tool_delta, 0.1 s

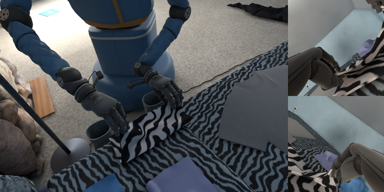R -113 423 305, 37 87 -31, 67 -49 -56, 0, tips 16 38 124, 24 51 125, 6 52 125, -13 47 121. L 50 496 441, 45 67 -59, -40 74 53, 15, tips 17 -31 124, 25 -61 125, 6 -64 125, -14 -62 121. Camera 826, -8 70 71, 99 12 0

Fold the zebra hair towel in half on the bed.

R500500500500500500501t506536482i498478489m500489494r500501501 L500502499500500500490t500495500i499506500m500506500r500506500
